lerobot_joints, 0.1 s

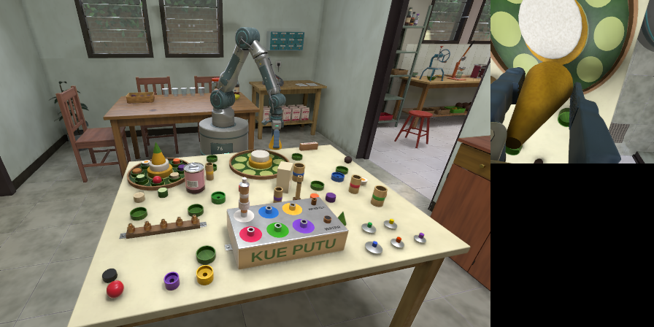R joints -54 23 128 0 28 -39, 275 334 118, 0 1 -100, -100 -4 0, 74. Torso joints 269. Base. Camera 1707 194 694, -89 -2 -45, -3 100 1
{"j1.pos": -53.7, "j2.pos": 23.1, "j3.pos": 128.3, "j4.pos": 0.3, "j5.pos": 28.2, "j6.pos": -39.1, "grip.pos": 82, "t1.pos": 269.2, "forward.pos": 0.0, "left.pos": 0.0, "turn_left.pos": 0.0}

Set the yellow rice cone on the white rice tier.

{"j1.pos": -47.9, "j2.pos": 20.1, "j3.pos": 131.7, "j4.pos": -0.8, "j5.pos": 28.1, "j6.pos": -34.7, "grip.pos": 81, "t1.pos": 269.2, "forward.pos": -0.1, "left.pos": 0.1, "turn_left.pos": 0.0}
